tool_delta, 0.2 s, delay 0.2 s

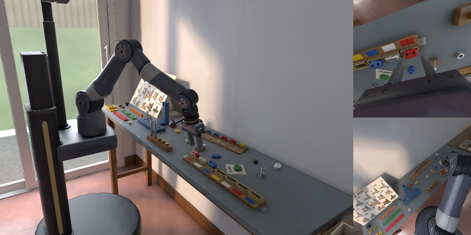R 94 496 1079, 20 97 13, -55 0 84, 48. Base. Camera 570, 1 32 95, 100 -2 0

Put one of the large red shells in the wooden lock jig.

R508499526499500501500 B500500500
